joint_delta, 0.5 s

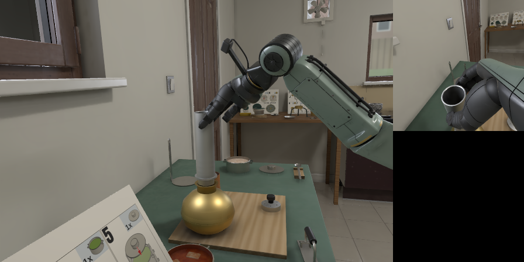R joints -8 28 107 -33 -87 86, 767 -2 316, 68 18 -71, 26 -97 1, 45, tips 19 21 149, 31 86 150, 8 86 150, -13 51 67. Torso joints 720. Camera 485 672 426, 41 -89 -19, -91 -41 -5

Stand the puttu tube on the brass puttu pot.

R500485490499521514485t502520496i499489498m500490497r500499500
